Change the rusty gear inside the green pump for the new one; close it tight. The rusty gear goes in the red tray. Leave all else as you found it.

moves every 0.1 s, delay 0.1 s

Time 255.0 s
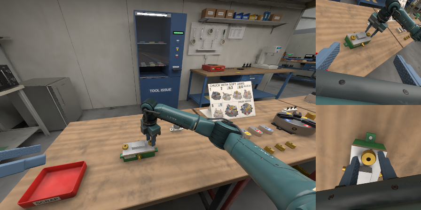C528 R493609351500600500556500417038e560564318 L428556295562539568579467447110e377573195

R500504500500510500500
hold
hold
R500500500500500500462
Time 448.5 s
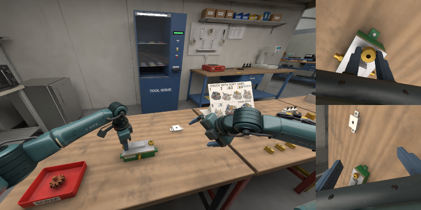C528 R550584342474577559562560449110e629546271 L460608344500600500451500587028e411560288

L500500501500556500500
L500500501500557499500
L500500501500556499500
L500500501500556499500
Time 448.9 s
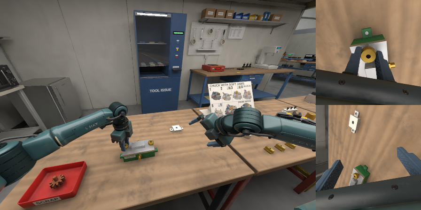C528 R550584342474577559562560449110e629546271 L460608344500600500529500596028e411558288

L500500501500557499500
L500500501500557499500
L500500501500557499500
L500500501500557499500
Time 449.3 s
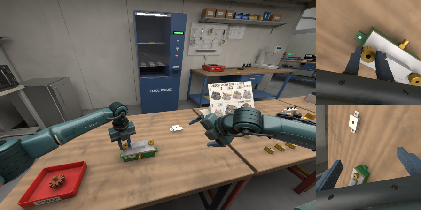C528 R550584342474577559562560449110e629546271 L460608344499600500590501543028e410556288

L500500502500557498500
L500500502500556498500
L500500502501556498500
L500500502501557498500
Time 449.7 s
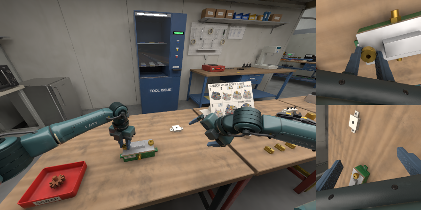C528 R550584342474577559562560449110e629546271 L459608344499600499593501463028e410555289

L500500501500557498500
L501500501500557498500
L501500501500557498500
L501500501500556498500
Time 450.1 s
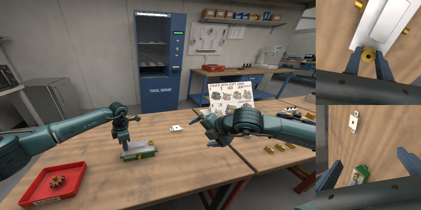C528 R550584342474577559562560449110e629546271 L459608344499600500534501406028e410553288

L501500501500556499500
L501500501500557499500
L501500501500557499500
L501500501500557499500
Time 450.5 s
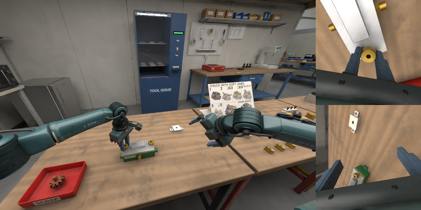C528 R550584342474577559562560449110e629546271 L459608344499600500454500411028e410552288

L501500501500557499500
L501500501499556499500
L500500501499556499500
L500500500500557499500
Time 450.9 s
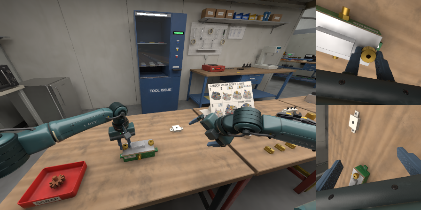C528 R550584342474577559562560449110e629546271 L460608344499600500403499474028e410551289

L500500500500557499500
L500500500500552499500
L500500501500532499500
L500500501499512499500
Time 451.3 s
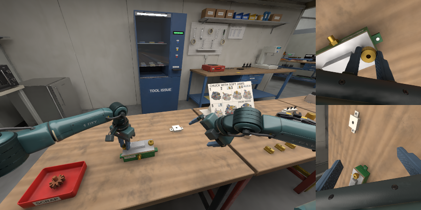C528 R550584342474577559562560449110e629546271 L460608344499600500413499549028e410551289

hold
hold
L500500500500496499510
L500500501500490499508
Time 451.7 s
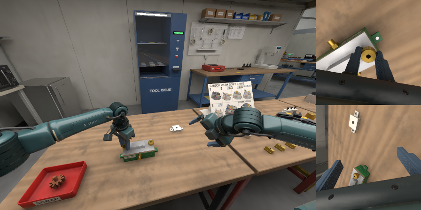C528 R550584342474577559562560449110e629546271 L460608344499600500415499553030e410550289

L500500500500473499500
L500500500500456500500
L500500500499447500500
L500500500499445500500
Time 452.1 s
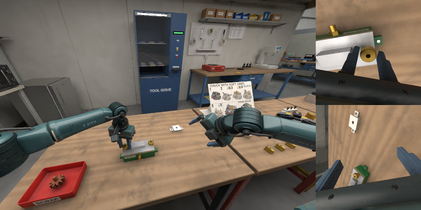C528 R550584342474577559562560449110e629546271 L459608344500600500400500508036e410551288

L500500499500445501500
L500501499500446501500
L500501500500446500500
L500500501500445500500
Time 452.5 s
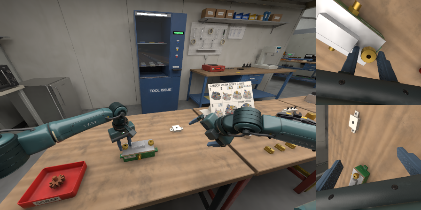C528 R550584342474577559562560449110e629546271 L460608344500600500426500433036e410552288

L500500500500445500500
L501500500500446500500
L500500500499446501500
L500500500499445501500
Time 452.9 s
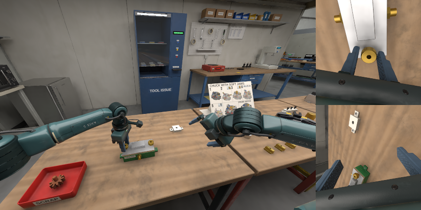C528 R550584342474577559562560449110e629546271 L460608344500600500498500400036e410553288

L500500500500445500500
L500500500500446500500
L500500500500446501500
L500500500500445501500
